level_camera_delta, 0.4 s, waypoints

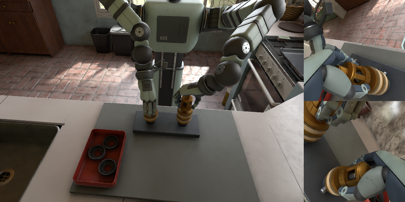R 0 504 493, -1 100 0, 18 1 -98, 38, tips 12 13 105, 18 65 105, 3 64 105, -11 57 102. L 133 471 483, 0 100 1, 88 1 -48, 39, tips 13 -16 104, 18 -67 105, 3 -67 106, -10 -60 102. Base. Camera 610, 1 69 73, 100 -1 0

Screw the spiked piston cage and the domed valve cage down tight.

R501496500500396499508t500496500i500504500m500505500r500505500 L499499502499397500506t500503500i500497500m500497499r500496500 B500500500
